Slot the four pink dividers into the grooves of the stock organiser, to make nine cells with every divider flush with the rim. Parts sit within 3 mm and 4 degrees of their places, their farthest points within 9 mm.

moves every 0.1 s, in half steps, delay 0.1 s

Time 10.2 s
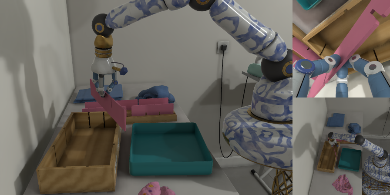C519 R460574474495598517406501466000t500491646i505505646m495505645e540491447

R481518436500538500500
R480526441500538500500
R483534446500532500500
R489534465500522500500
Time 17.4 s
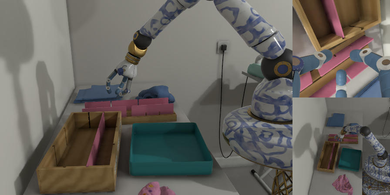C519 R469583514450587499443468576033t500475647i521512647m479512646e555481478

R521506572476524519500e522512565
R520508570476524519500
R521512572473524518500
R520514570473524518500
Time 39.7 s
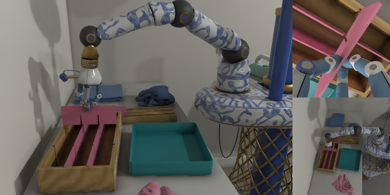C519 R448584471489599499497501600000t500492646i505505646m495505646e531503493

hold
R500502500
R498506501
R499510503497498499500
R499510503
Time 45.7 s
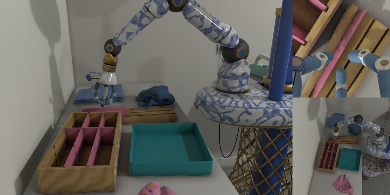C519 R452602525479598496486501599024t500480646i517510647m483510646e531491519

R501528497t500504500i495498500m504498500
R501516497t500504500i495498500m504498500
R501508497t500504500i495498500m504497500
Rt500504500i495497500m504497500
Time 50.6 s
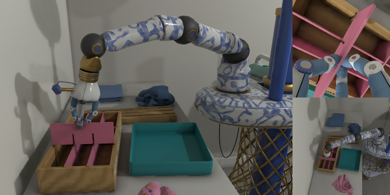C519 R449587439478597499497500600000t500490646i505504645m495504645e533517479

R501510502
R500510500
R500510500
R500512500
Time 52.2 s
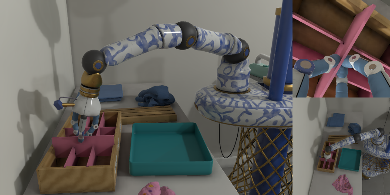C519 R449600439478597499497500600000t500491646i505504645m495504645e532522478

R500536500
R500528500
R500520500
hold
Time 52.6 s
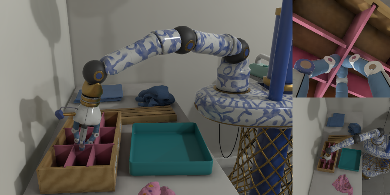C519 R449606439478597499497500600000t500491646i505504645m495504645e532525478

hold
R500506500
hold
Rt500523485i472483476m527483476
R500504500t500508496i489493494m510494494
R500502500t500499500i501500500m499500500
Rt500499500i501500500m499500500
Rt500499499i501500499m499500499
Rt500498499i501500499m499500499
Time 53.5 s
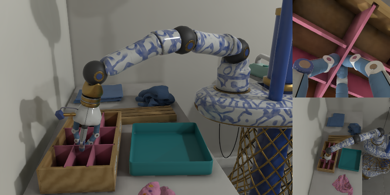C519 R449606439478597499497501600004t500488646i507506646m493506646e532525478

R501500502t500495500i506503500m494503500
R501498502t500487500i511505500m486506500
R501494502t500483501i516508501m478511501
R501484502t500482501i520510501m469514501
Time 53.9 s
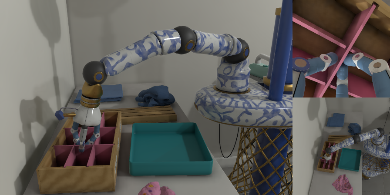C519 R448606439478597499497501600015t500480646i512509645m492507643e532525478

R503474503498500501500t500490500i521510501m467515501
R514460507493500510500i521509501m467513501
R525448511488500518500t500499500m475509501
R538438516484500527500i501500500e574370500
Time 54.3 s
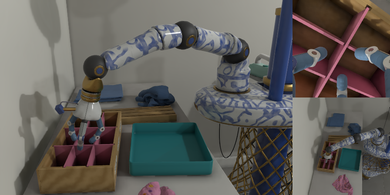C519 R450600440474596496496503600059t500467646i533519646m465521644e537511478

R541436519481500530500i495498500m501499502e577376511
R542440521481502530500i494497501m513494502
R539448520484502527500m516493502
R528464514488500518500m512495501
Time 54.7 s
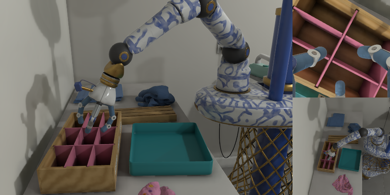C519 R458585443452586482494517598057t500466647i530517647m464519647e552488482

R517480508494500511500
R507492506
hold
R500500500500500500500
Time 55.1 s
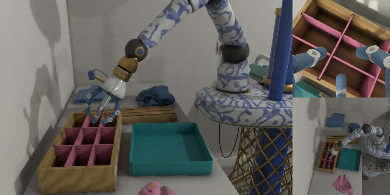C519 R461582444447582480493520598052t500466647i530517647m470517647e555484484

hold
hold
hold
hold
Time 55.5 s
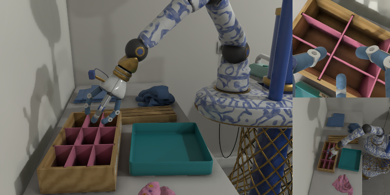C519 R460582444447582480493520598052t500466647i529517647m470517647e555484484

hold
hold
hold
hold
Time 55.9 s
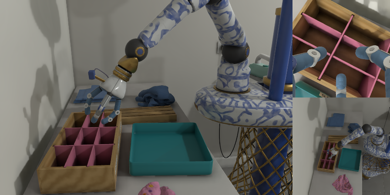C519 R460582444447582480493520598052t500466647i529517647m470517647e555484484

hold
hold
hold
hold
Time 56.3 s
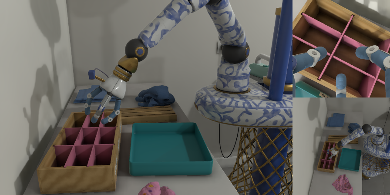C519 R460582444447582480493520598052t500466647i529517647m470517647e555484484

done
